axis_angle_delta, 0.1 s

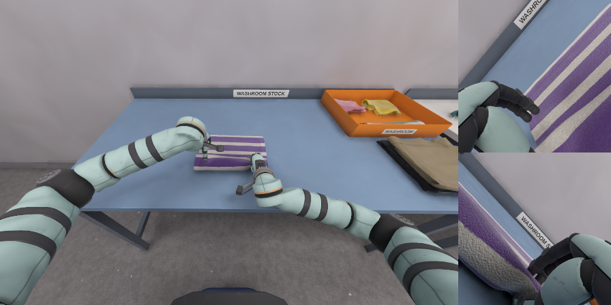R 573 -97 825, 53 -1 -85, 85 -2 53, 16, tips 13 24 105, 18 53 105, 3 53 106. L 600 85 873, 5 -1 -100, -100 2 -5, 58, tips 13 -4 105, 18 -74 105, 3 -75 105. Base. Head 0 34. Camera 191 0 1296, 69 0 -72, 0 -100 0

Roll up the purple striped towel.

right position: 0.0 0.0 -0.1; gripper: 0.1; thumb: 0.0 0.3 -0.1; index: 0.0 -0.3 0.0; middle: 0.0 -0.2 -0.1
left position: -1.3 0.0 0.3; rotation: 0.00 -1.00 0.00 7.0; gripper: 5.9; thumb: 0.0 0.0 0.0; index: 0.0 0.0 0.0; middle: 0.0 0.0 0.0
base: 0.0 0.0 0.0
head: 0.0 -0.1
